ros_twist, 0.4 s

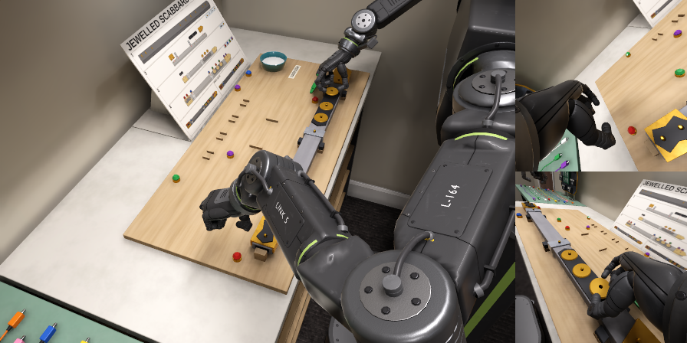R 373 -272 64, -20 41 -89, 87 50 4, 20, tips 14 17 91, 14 60 92, 5 37 56, -8 35 49, -18 34 44. L 431 297 128, 0 0 -100, -100 0 0, 22, tips 14 -15 90, 13 -64 91, 5 -36 62, -8 -34 55, -17 -33 50. Base. Camera 190 703 744, 28 -64 -71, -93 -37 -3

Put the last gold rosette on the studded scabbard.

right_twist: {linear: {x: 0.000, y: 0.001, z: -0.017}, angular: {x: 0.00, y: 0.00, z: 0.00}}
right_gripper: {position: 0.005}
right_thumb: {thumb_x: 0.000, thumb_y: 0.000, thumb_z: 0.000}
right_index: {index_x: 0.000, index_y: 0.000, index_z: 0.000}
right_middle: {middle_x: 0.000, middle_y: 0.000, middle_z: 0.000}
right_ring: {ring_x: 0.000, ring_y: 0.000, ring_z: 0.000}
right_little: {little_x: 0.000, little_y: 0.000, little_z: 0.000}
left_twist: {linear: {x: 0.000, y: 0.000, z: 0.000}, angular: {x: 0.00, y: 0.00, z: 0.00}}
left_gripper: {position: 0.022}
left_thumb: {thumb_x: 0.000, thumb_y: 0.000, thumb_z: 0.000}
left_index: {index_x: 0.000, index_y: 0.000, index_z: 0.000}
left_middle: {middle_x: 0.000, middle_y: 0.000, middle_z: 0.000}
left_ring: {ring_x: 0.000, ring_y: 0.000, ring_z: 0.000}
left_little: {little_x: 0.000, little_y: 0.000, little_z: 0.000}
cmd_vel: {linear: {x: 0.000, y: 0.000}, angular: {z: 0.000}}
